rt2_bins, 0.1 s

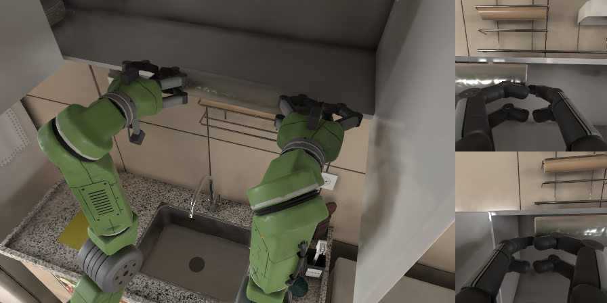R 609 -224 1810, 98 -7 -16, 7 100 0, 0, tips 0 0 147, 18 11 109, -18 11 109, -18 -11 109. L 624 77 1811, 99 -5 -16, 5 100 0, 0, tips 0 0 147, 18 -11 108, -18 -11 108, -18 11 108. Camera 136 -211 2155, 66 22 -72, 32 -95 0

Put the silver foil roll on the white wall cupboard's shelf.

0 139 127 131 128 129 127 255 128 128 128 128 128 128 128 128 128 128 128 128 141 126 131 128 128 126 255 128 128 128 128 128 128 128 128 128 128 128 128
